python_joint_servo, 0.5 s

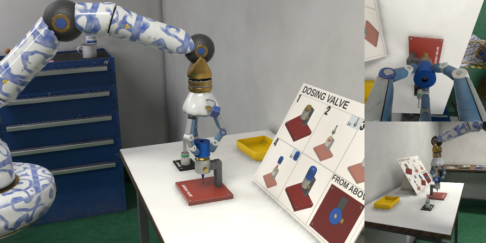R joints 21 40 5 71 -4 69 -165, 590 -173 948, -1 0 -100, -86 51 0, 35, tips 0 -26 146, 21 12 146, -22 13 146. Torso joints 487. Camera 145 -1215 1351, 34 90 -28, 93 -36 -4
arm.servo_j([0.365, 0.696, 0.085, 1.246, -0.062, 1.208, -2.881])
arm.gripper.move(0.035)
arm.move_thumb(0.000, -0.026, 0.146)
arm.move_index(0.021, 0.012, 0.146)
arm.move_middle(-0.022, 0.013, 0.146)
torso.move(0.487)

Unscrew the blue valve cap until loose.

arm.servo_j([0.377, 0.696, 0.106, 1.244, -0.077, 1.209, -2.968])
arm.gripper.move(0.021)
arm.move_thumb(0.000, -0.027, 0.146)
arm.move_index(0.020, 0.012, 0.146)
arm.move_middle(-0.021, 0.013, 0.146)
